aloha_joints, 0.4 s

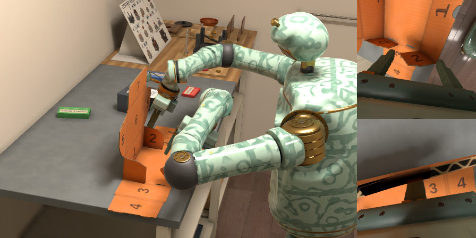R joints 100 30 -87 103 101 -104 105, 568 -111 949, 38 -1 -93, 0 -100 1, 0. L joints 89 33 -75 137 115 -134 56, 415 105 957, 40 -2 -92, -92 -1 -40, 90. Torso joints 255. Base. Camera 147 1577 1781, 17 -89 -42, -97 -22 5
[1.554, 0.579, -1.306, 2.384, 2.002, -2.346, 0.977, 0.82, 1.749, 0.531, -1.524, 1.791, 1.759, -1.810, 1.833, 0.00, 0.255, 0.000, 0.000, 0.000]

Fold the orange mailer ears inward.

[1.515, 0.611, -1.217, 2.206, 2.052, -2.315, 0.746, 0.82, 1.738, 0.526, -1.530, 1.781, 1.756, -1.806, 1.825, 0.00, 0.255, 0.000, 0.000, 0.000]
